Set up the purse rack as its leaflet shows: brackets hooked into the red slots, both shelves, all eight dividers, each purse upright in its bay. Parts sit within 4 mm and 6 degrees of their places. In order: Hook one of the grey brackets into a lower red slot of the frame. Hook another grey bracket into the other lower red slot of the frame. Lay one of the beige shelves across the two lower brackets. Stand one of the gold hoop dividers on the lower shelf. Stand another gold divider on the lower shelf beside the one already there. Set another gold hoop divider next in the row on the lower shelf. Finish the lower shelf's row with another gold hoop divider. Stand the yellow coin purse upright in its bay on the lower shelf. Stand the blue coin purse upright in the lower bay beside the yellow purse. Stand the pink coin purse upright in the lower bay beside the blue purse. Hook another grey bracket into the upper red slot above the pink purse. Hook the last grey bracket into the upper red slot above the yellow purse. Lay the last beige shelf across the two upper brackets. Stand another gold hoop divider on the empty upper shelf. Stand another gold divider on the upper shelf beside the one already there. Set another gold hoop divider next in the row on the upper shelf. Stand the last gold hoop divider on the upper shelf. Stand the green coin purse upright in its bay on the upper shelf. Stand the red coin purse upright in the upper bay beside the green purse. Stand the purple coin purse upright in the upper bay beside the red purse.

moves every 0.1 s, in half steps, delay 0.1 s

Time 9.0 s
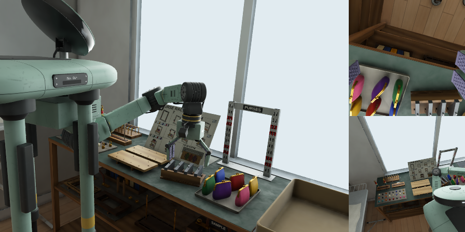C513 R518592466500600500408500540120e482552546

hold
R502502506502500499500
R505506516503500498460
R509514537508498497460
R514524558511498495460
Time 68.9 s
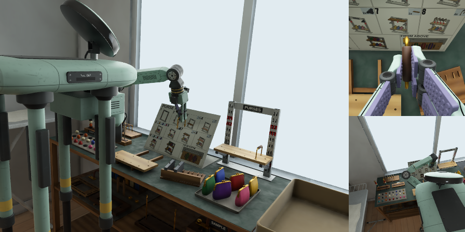C513 R518581587520594526579500438010e424545604

R596504438e619496492
R595504441501502497500e618508488
R600508445e615506478
R599512450e603496467
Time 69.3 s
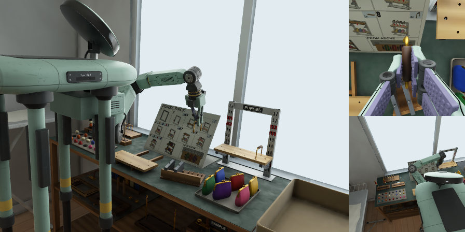C513 R538582573521594526579500438010e451545603

R599512455e596496461
R603514457e596502457
R605518463
R606522469
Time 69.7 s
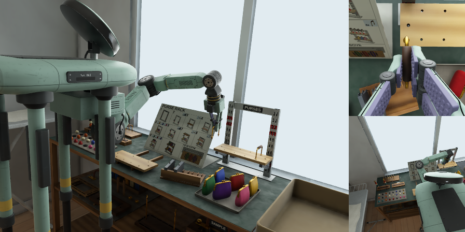C513 R557585564520594526579500438010e473545595

R606524476
R604524480
R594524487
R581522493
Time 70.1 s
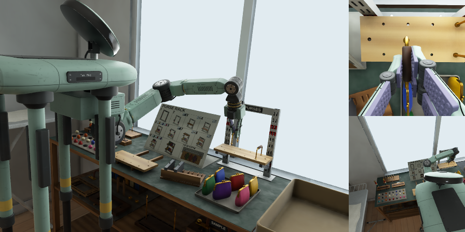C513 R580589558520594526579500438010e492548583

R558516498
R537512502
R517504504
hold
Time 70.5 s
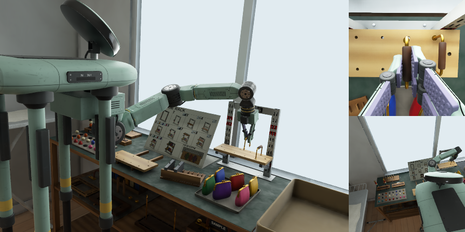C513 R596594556521594526578500438010e502552575

hold
R499500503
hold
hold
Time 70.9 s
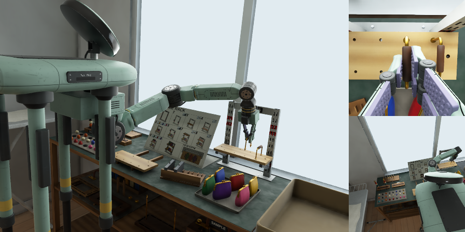C513 R597594556522594526578499438010e502552575

R501506502
R502512503
R503520505501500497500
R502526503
R501526502
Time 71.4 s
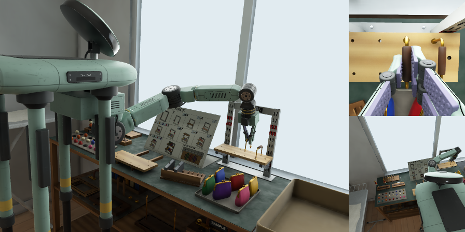C513 R597596557522594526578499438010e502553576

R503522501499500498500
R500520500
R500518500
R500514500
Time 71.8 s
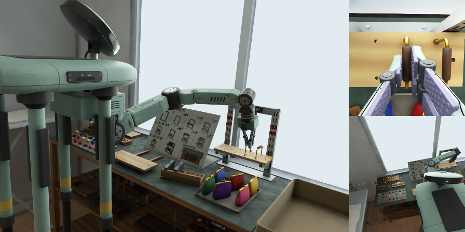C513 R598601557523594526578498438010e502555578

R500508500
R500504500
hold
hold
R500504500500500500511
